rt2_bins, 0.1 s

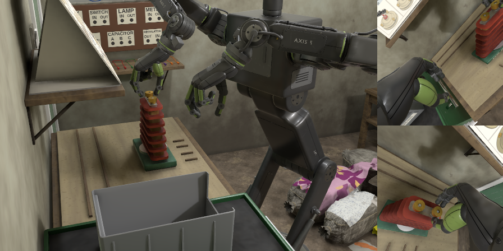R 458 -90 221, 0 -1 -100, 85 -52 1, 31, tips 15 24 124, 24 70 126, 6 70 125, -10 40 62, -21 39 56. L 475 216 254, -1 0 -100, -82 58 0, 35, tips 15 -22 125, 24 -72 125, 6 -72 125, -10 -40 66, -21 -39 60. Base. Camera 1092 956 630, -55 -73 -40, -80 61 -1

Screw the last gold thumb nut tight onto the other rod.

0 128 128 128 128 129 168 172 128 128 128 128 128 128 128 128 128 128 128 128 128 128 128 128 128 128 128 128 128 163 128 128 128 128 128 128 128 128 128 128 128 128 128 128 128 128 128 128
